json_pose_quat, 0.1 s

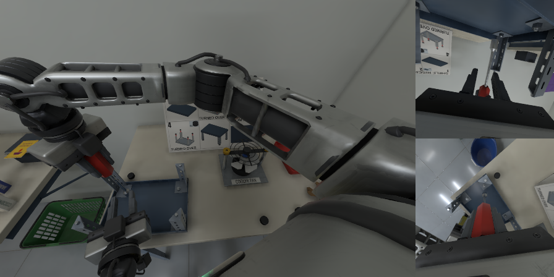R 401 120 201, 0 0 -100, 71 -70 0, 29. L 342 108 115, 98 0 -19, 1 100 4, 32. Base. Head -26 46. Camera 113 -35 499, 63 -30 -72, -44 -90 0
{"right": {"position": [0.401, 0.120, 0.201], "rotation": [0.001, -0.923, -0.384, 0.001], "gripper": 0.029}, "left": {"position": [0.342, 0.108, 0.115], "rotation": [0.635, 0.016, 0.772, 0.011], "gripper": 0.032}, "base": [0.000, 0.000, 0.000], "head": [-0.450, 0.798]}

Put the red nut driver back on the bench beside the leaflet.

{"right": {"gripper": 0.001}, "left": {"position": [0.347, 0.113, 0.130], "rotation": [0.680, -0.013, 0.733, 0.023]}, "head": [-0.452, 0.796]}
